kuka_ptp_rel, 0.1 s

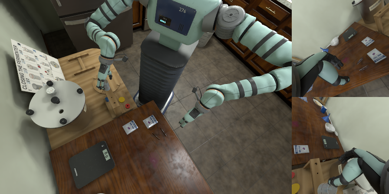R joints 40 41 -37 120 67 -113 92, 460 -150 273, 0 -1 -100, 100 6 0, 58, tips 13 4 105, 18 74 105, 4 74 105. L joints 63 86 -89 125 49 -44 79, 411 289 223, 0 0 -100, -97 26 0, 32, tips 13 -17 104, 17 -61 105, 3 -62 105. Torso joints 356. Base. Camera 696 170 868, -41 -16 -90, -50 87 7

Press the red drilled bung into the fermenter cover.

R: PTP_REL {A1 -0.26, A2 -2.24, A3 -2.33, A4 1.31, A5 -0.94, A6 -2.24, A7 3.12}
R: GRIP(58.0)
L: GRIP(32.8)
